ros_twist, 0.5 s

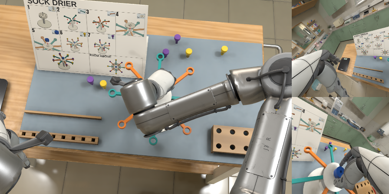R 522 -440 206, 0 0 -100, 18 -98 0, 27, tips 14 21 134, 16 80 135, 6 47 79, -11 44 70. L 560 -49 483, 0 0 -100, -100 0 0, 104, tips 9 10 133, 25 -112 135, 6 -113 135, -11 -113 131. Base. Camera 258 -165 1165, 27 -23 -94, -64 -77 1

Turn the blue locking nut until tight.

right_twist: {linear: {x: 0.001, y: 0.001, z: -0.001}, angular: {x: 0.01, y: 0.00, z: 1.95}}
right_gripper: {position: 0.027}
right_thumb: {thumb_x: 0.000, thumb_y: 0.000, thumb_z: 0.000}
right_index: {index_x: 0.000, index_y: 0.000, index_z: 0.000}
right_middle: {middle_x: 0.000, middle_y: 0.000, middle_z: 0.000}
right_ring: {ring_x: 0.000, ring_y: 0.000, ring_z: 0.000}
left_twist: {linear: {x: -0.001, y: 0.000, z: 0.000}, angular: {x: 0.00, y: 0.00, z: 0.00}}
left_gripper: {position: 0.104}
left_thumb: {thumb_x: 0.000, thumb_y: 0.000, thumb_z: 0.000}
left_index: {index_x: 0.000, index_y: 0.000, index_z: 0.000}
left_middle: {middle_x: 0.000, middle_y: 0.000, middle_z: 0.000}
left_ring: {ring_x: 0.000, ring_y: 0.000, ring_z: 0.000}
cmd_vel: {linear: {x: 0.000, y: 0.000}, angular: {z: 0.000}}
